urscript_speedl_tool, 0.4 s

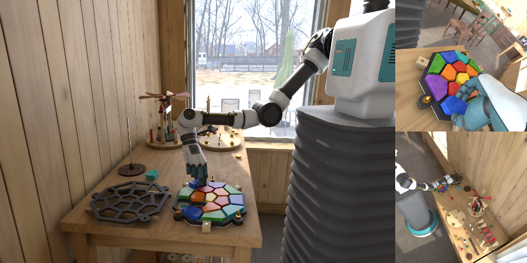R 4 443 837, 0 100 1, 35 1 -94, 30, tips 15 23 124, 23 67 125, 6 69 125, -10 43 56, -22 41 51. Base. Camera 489, 0 29 96, 100 0 0

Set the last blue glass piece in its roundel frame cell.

speedl(in_tool([0.001, 0.000, 0.008, 0.00, 0.00, 0.00]), a=5)
rq_move(215)
set_thumb([0.000, 0.000, 0.000])
set_index([0.000, 0.000, 0.000])
set_middle([0.000, 0.000, 0.000])
set_ring([0.000, 0.000, 0.000])
set_little([0.000, 0.000, 0.000])
set_base([0.000, 0.000, 0.000])
